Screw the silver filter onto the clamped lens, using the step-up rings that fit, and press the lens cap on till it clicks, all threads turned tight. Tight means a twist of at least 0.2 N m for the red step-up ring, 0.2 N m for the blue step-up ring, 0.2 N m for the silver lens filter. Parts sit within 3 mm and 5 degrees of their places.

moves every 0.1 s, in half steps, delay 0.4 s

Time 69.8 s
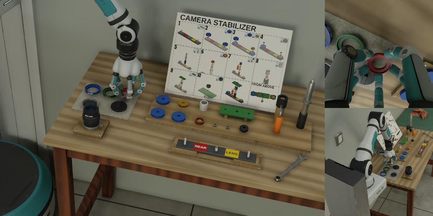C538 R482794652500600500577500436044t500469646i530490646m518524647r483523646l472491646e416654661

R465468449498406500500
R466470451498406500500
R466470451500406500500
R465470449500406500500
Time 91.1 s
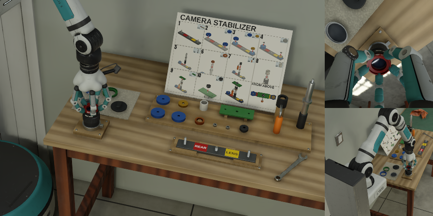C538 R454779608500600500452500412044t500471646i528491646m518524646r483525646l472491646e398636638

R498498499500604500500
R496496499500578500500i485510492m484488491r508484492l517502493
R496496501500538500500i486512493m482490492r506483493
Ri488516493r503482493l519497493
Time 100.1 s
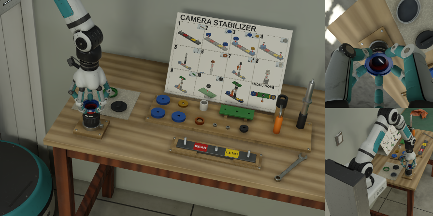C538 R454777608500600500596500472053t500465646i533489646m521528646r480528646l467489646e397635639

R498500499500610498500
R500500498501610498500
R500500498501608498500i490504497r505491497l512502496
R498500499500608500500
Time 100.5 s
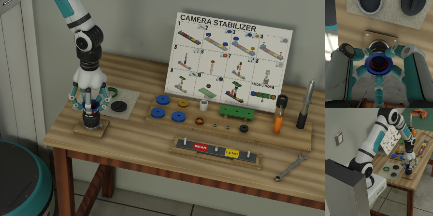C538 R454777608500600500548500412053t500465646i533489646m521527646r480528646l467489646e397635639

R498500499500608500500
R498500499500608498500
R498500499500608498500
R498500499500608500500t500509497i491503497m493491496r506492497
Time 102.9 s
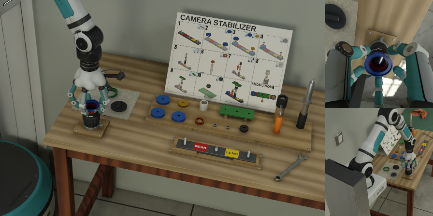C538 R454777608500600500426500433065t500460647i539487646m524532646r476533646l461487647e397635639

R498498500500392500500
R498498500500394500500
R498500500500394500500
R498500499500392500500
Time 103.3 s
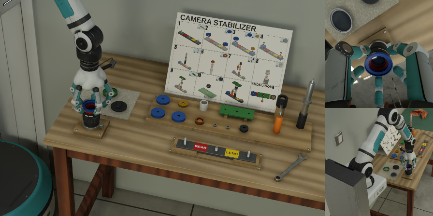C538 R454777608500600500496500400065t500460647i539487646m524532646r476533646l461487647e397635639

R498498499500392500500
R498498500500394500500
R498498500500394500500
R498498500500392500500
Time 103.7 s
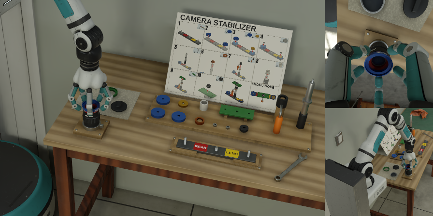C538 R454777608500600500569500427065t500460647i539487646m524532646r476533646l461487647e397635639

R498498499498392500500
R498498499498394500500t500501500l501501500
R498498500500394500500t500504500i497501500m498497500r502498500l504502500
R498498500500392500500t500505500i496501500m497496500r503497500l505502500
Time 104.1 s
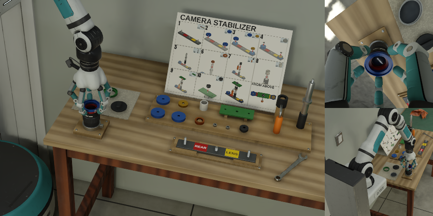C538 R454777608500600500600500498065t500460647i539487646m524532646r476533646l461487647e397635639

R498498499500420500500t500505500i496501500r503497500l505502500
Rt500505500i496501500m497496500r502496500l505502500
R498498500500522500500t500501500i496501500m501500500r502496500
R498498500500572500500t500501500i499500500m500499500r501499500l501500500
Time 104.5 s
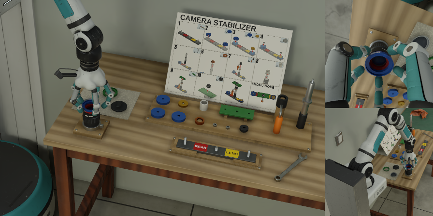C538 R454777608500600500572500570063t500461647i538488646m523532646r476532646l462488647e397635639

R498500500500600500500t500505498i495502498m496495498r502497499l506501498
R498500500500608500500t500509497i491504496m493491496r505493497l510502496
R498498500500608500500t500511496i488506495m491489495r506491496l513503495
R498498500500608498500
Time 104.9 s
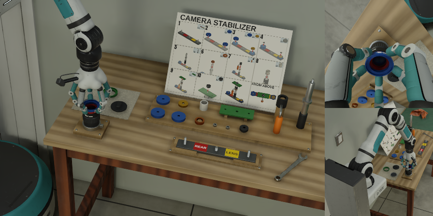C538 R454777608500600500549500587056t500465647i535488647m521530647r479529646l467490647e397635639

R498498500500608498500i489505496m493490496
R498498500502606500500
R500498500502606500500m494489496r507492496
R500498500500608500500
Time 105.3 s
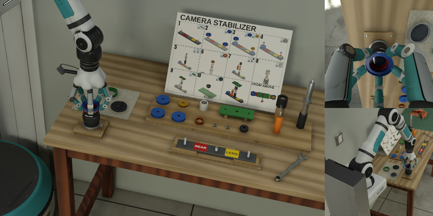C538 R454777608500600500596500529053t500466647i534488646m520529646r480528646l468490646e397635639

R500498500500608498500
R500498500500608498500
R500496500500608498500
R500498500500608500500
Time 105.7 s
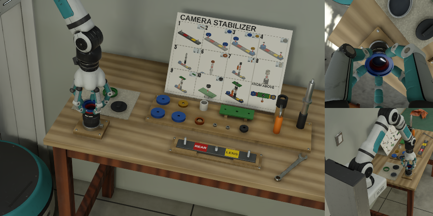C538 R454777608500600500588500452053t500466647i533489646m520529646r480527646l468490646e397635638

R500498498500606498500
R500496498500606498500
R500496498500608498500
R500498498500608498500
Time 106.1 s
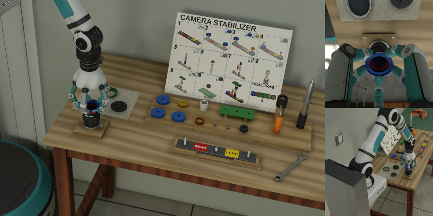C538 R454777608500600500527500404053t500466647i533489646m520529646r480528646l468490646e397635639

R500496498500608498500
R500496498500608500500
R500498498500608500500t500509497i490505497m494490496
R500496498500606498500t500504498i495502498m497495498r503496498l506501498
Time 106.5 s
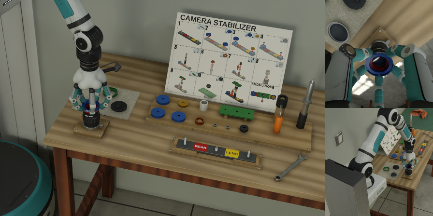C538 R454777608500600500450500413053t500466647i533489646m520529646r480528646l468490646e397635639

R498496499500604498500t500499500i500499500m500499500r500499500l500499500
R497498497500576500500m501500500r499500500l499500500
R498498499500532500500t500499500i501500500m500501500r500501500l499500500
R498498499500478500500m501501500r500501500
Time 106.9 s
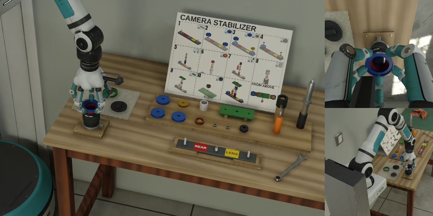C538 R454777608500600500403500475053t500466647i533489646m520529646r480528646l468490646e397635639

R498498499500428500500t500498500i502500500m501501500r499501500l499499500
R498498499500400500500t500495500i504499500m503503500r497503500l495498500
R498498499500394500500i504499500r497504500l494498499
R498498500500394500500m502502500r498503500l496499500
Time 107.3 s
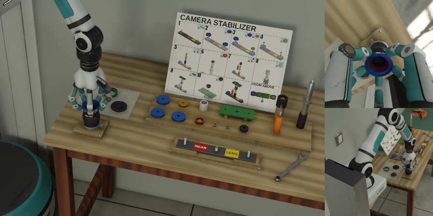C538 R454777608500600500404500527057t500464647i534487646m521530647r479529646l466490647e397635639

R498498500500392500500r500501500
R496498501500392500500
R496498499500392500500l501500500
R498498499500392500500
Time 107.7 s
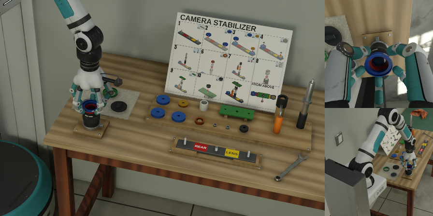C538 R454777608500600500406500465064t500460647i537487646m523533647r476532646l462488647e397635639

R498498500500394500500
R498500500500394500500
R498498500500392500500
R498498499500392500500
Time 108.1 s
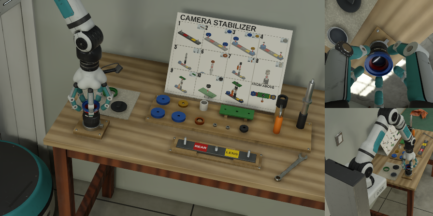C538 R454777608500600500460500408066t500459647i539487646m524533647r476533646l460487647e397635639

R498498499500394500500
R498500500500394500500
R498498500500392500500
R498498500500392500500
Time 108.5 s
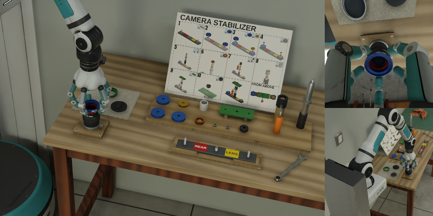C538 R454777608500600500537500407066t500459647i539487646m524533647r476533646l461487647e397635639

R498498499500394500500
R498498499500394500500
R498498499498392500500
R498498500498392500500
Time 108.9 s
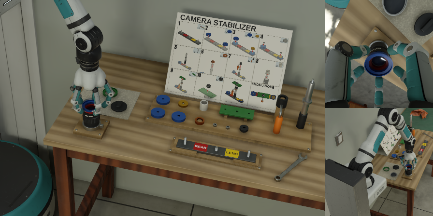C538 R454777608500600500592500461066t500459647i539487646m524533647r476533646l461487647e397635639

R498498500500394500500t500504500i497501500m498497500r502497500l504501500
R498498500500396500500t500505500i496502500m497496500r502496500l505502500
R498498499500424500500t500505500m497496500r502496500l505502500
R498498500500466500500t500505500i496502500m497496500r503496500l505502500
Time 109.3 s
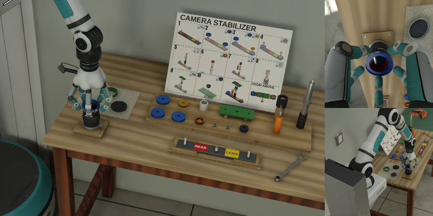C538 R454777608500600500592500539066t500459647i539487646m524533647r476533646l461487647e397635639

R498498500500492500500t500504500i496501500m497496500r503496500l505501500
Rt500500499i496501500m500499500l501500500
Rt500504498i497501499m498496498r502497499l505501498
R498500500500528500500t500508497i492503497m494491496r505493497l510504496
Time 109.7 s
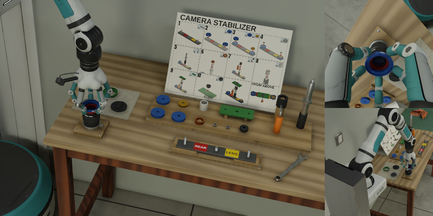C538 R454777608500600500545500589058t500464647i536488646m522530647r478530646l465489647e397635639

R498500499500570500500t500512496i486504494m491487494r509488494l515505493
R498498499500598500500t500512496i486505494m490487494r509488494l516505494
R498498500500608498500
R498498500500608498500l515503494
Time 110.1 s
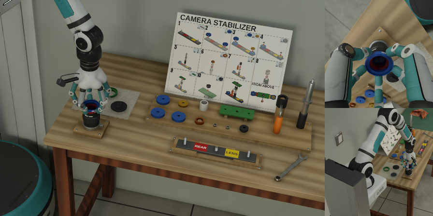C538 R454777608500600500542500591055t500464647i534489647m521529647r479528647l467489647e397635639

R498498500500608500500r507488495
R498498500502608500500i487505495
R498498500501606498500
R498498500500606498500
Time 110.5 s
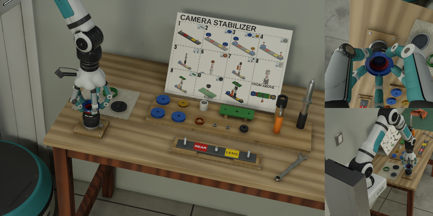C538 R454777608500600500587500549053t500466646i533489646m521528646r480528646l468490646e397635639

R498498500500608500500
R500498500500608500500
R500498498500608500500
R500496498500608498500
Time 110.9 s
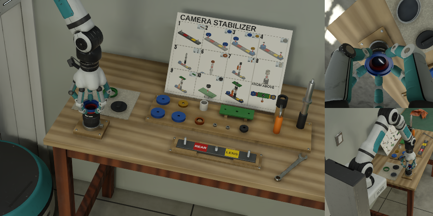C538 R454777608500600500596500472053t500466646i533489646m520528646r480527646l467490646e397635638

R500496498500608498500
R500498500500608498500
R500498500500606498500
R500496498500606498500
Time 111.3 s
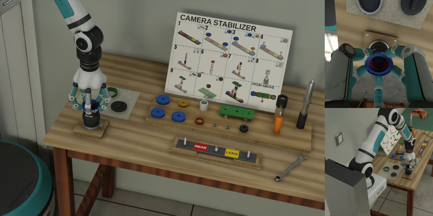C538 R454777608499600500547500412053t500465646i533489646m520528646r480527646l467490646e397635639

R500496498500608498500
R500496498500608498500
R500496498500608498500
R500496498500608500500i488504495m492489495l516503494
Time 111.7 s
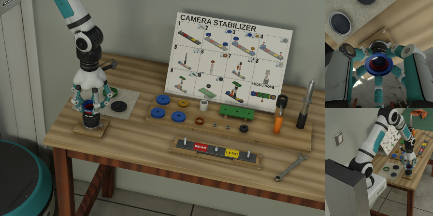C538 R454777608500600500470500405053t500466646i533489646m520528646r479527646l467490646e397635639

R500496498500608500500t500505498i494502498m496494498r504494498l508501498
R498496499500606498500t500499500i500500501m500499500r500500501l500501500
R498496499500578498500i501500500m500501500r499500500l499500500
Rt500499500r500500499
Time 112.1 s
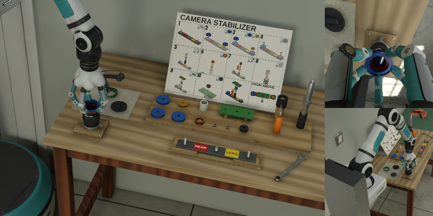C538 R454777608500600500411500455053t500466646i533489646m520528646r479527646l467490646e397635639

R498498499500478500500t500499500i501500499m500501499r500500499l500499499
R498498500500430500500t500498500i502500500m501501500r499501500l499499500
R498498500500402500500t500496500i504499500m503503500r498503500l496499500
R498498499500392500500m503503500r498504500
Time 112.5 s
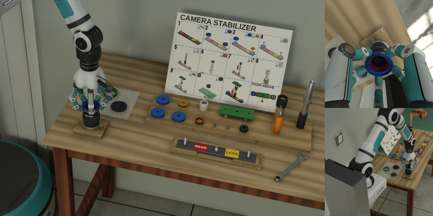C538 R454777608500600500403500524056t500464647i534489647m521529647r478529647l465490647e397635639

R498500499500392500500i502499500r498503500l497499500
R498500500500394500500m501501500r499501500
R498498500500394500500i501499500
R498498500500392500500
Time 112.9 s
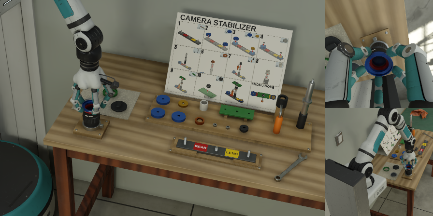C538 R454777608500600500401500484060t500462647i536489646m522531646r477530647l464489647e397635639

R498498499500392500500t500499500
R498498499500392500500r500501500
R498498499500394500500
R498498500500394500500
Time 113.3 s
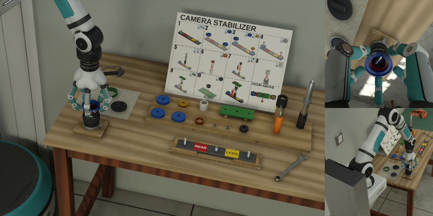C538 R454777608500600500442500418065t500460647i538488646m524533646r476533647l461488647e397635639

R498498500500392500500
R498498500500392500500
R498498499500394500500
R498498499500394500500
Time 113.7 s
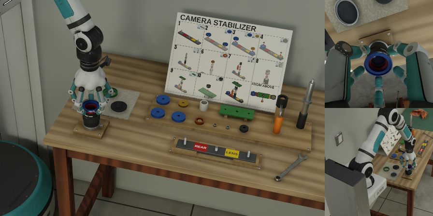C538 R454777608500600500518500402066t500459647i539487646m524533646r476533647l461488647e397635638

R498498500500392500500
R496498501500392500500
R496498501500394500500
R498498499498394500500
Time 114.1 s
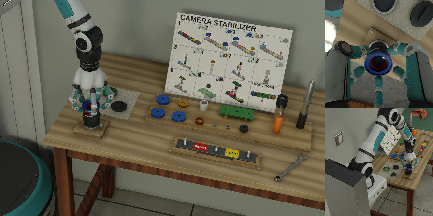C538 R454777608500600500583500444066t500459647i539487646m524533646r476533647l461488647e397635639

R498500499498392500500i501500500l501500500
R498500500500394500500t500504500i497501500m498497500r502497500l504501500
R498498500500396500500t500505500m498496500r503496500l505501500
R498498500500424500500t500505500m498496500r503496500l505502500
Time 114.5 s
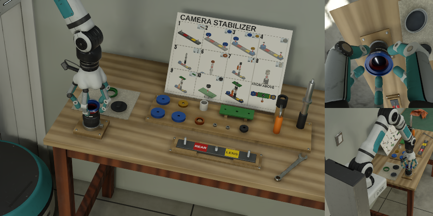C538 R454777608500600500598500520066t500459647i539487646m524533646r476533647l461488647e397635638

R498498500t500505500i496501501m497496500r503496500l505502500
R498498499500522500500t500505500m497496500r503496500
R498498499500572500500t500500499i496501500m500501500l501500500
R498498500500600498500t500503499m498497499r502497499l504501499
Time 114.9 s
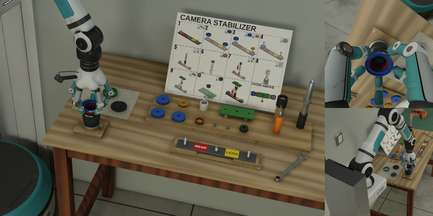C538 R454777608500600500556500583061t500462647i537488646m522531646r477531647l464488647e397635639

R498498500500608498500t500507497i492503496m494492496r505492496l510502496
R498498500502608500500t500512496i486506494m490487494r508488494l515504494
R498498500502608500500t500512496i485506494m490487494r509487494l517505493
R498498500500608500500l516505494
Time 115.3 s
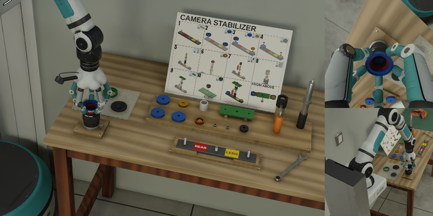C538 R454777608500600500563500578055t500465647i535488647m522529647r479529647l467490647e397635639

R498496500500606500500
R498496500500606498500
R500498500500608498500
R500496500500608500500
